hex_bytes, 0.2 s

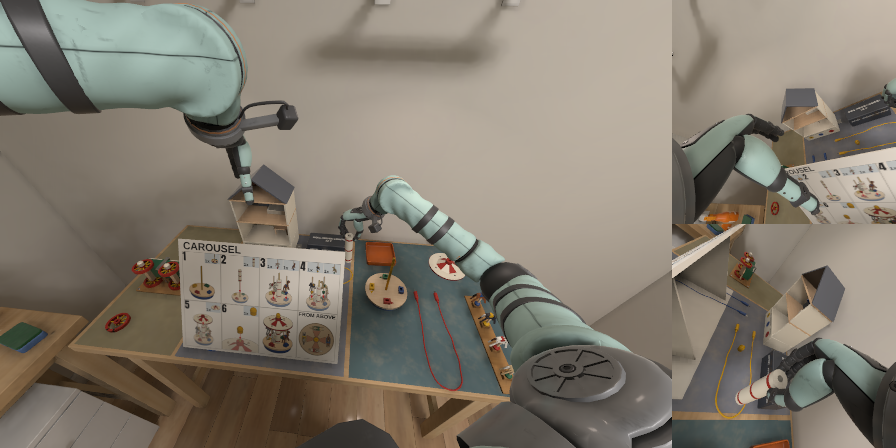R 50 444 495, -2 100 0, -81 -2 58, 17, tips 13 25 104, 18 56 105, 4 53 105. L -153 191 344, 0 100 0, 40 0 -91, 81, tips 13 10 103, 18 -89 104, 3 -90 105. Base. Camera 653, 1 63 78, 100 -2 0

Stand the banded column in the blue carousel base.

7A466E6D07FC8049A7F928008008008008008008008008007FD7FB802800800800000800800800800800800800800800800800800
